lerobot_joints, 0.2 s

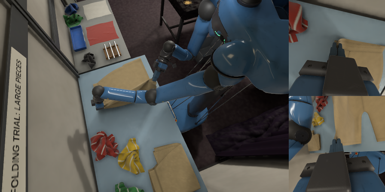R joints -36 -6 144 19 -95 30, 347 71 1026, 34 64 -69, 37 -76 -53, 3. L joints 2 41 62 -8 -85 23, 730 273 909, 30 14 -94, 44 -90 0, 6. Torso joints 667. Base. Camera 333 554 1826, 8 -40 -91, -99 -11 -4
{"right_j1.pos": -36.2, "right_j2.pos": -5.6, "right_j3.pos": 144.2, "right_j4.pos": 18.6, "right_j5.pos": -94.9, "right_j6.pos": 30.0, "right_grip.pos": 3, "left_j1.pos": 2.2, "left_j2.pos": 41.2, "left_j3.pos": 62.2, "left_j4.pos": -7.8, "left_j5.pos": -85.3, "left_j6.pos": 23.0, "left_grip.pos": 6, "t1.pos": 666.6, "forward.pos": 0.0, "left.pos": 0.0, "turn_left.pos": 0.0}

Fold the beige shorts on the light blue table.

{"right_j1.pos": -34.5, "right_j2.pos": -6.1, "right_j3.pos": 144.5, "right_j4.pos": 20.0, "right_j5.pos": -94.9, "right_j6.pos": 29.0, "right_grip.pos": 0, "left_j1.pos": 1.6, "left_j2.pos": 41.6, "left_j3.pos": 61.2, "left_j4.pos": -8.3, "left_j5.pos": -84.8, "left_j6.pos": 23.6, "left_grip.pos": 6, "t1.pos": 666.6, "forward.pos": 12.2, "left.pos": -26.8, "turn_left.pos": 0.0}
